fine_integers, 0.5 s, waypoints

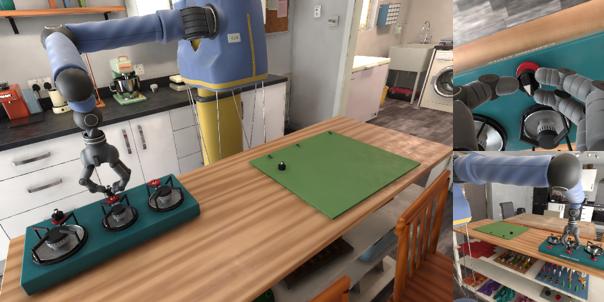R 466 -820 94, -1 -4 -100, 35 94 -4, 19, tips 0 -24 159, 15 17 160, -15 18 160. Base. Camera 1282 -838 584, -76 46 -47, 55 83 -7
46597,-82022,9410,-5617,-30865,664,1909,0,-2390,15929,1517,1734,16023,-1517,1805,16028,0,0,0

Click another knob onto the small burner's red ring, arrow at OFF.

46788,-81936,9137,-5733,-30865,708,452,0,-1839,15680,1517,1334,15823,-1517,1305,15827,1,-3,1
